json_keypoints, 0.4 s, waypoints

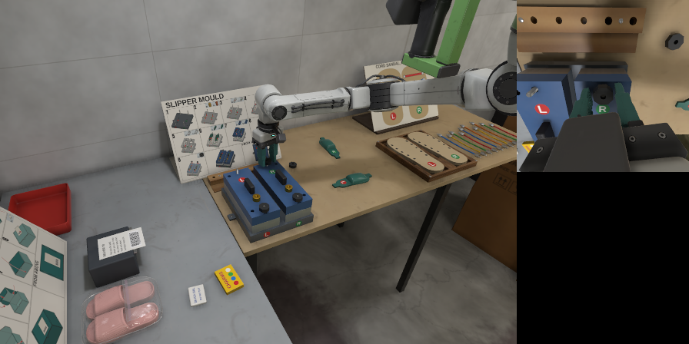R 807 360 87, 0 0 -100, 23 -97 0, 38. Base. Camera -56 762 717, 75 -32 -58, -39 -92 1
{"arm": {"points": [806.4, 360.6, 206.6, 800.0, 388.3, 86.5, 813.4, 332.2, 86.7]}, "base": [0.0, 0.0, 0.000]}

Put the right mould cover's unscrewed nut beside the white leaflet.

{"arm": {"points": [806.5, 360.7, 206.2, 817.0, 377.3, 86.2, 795.7, 343.8, 86.3]}}
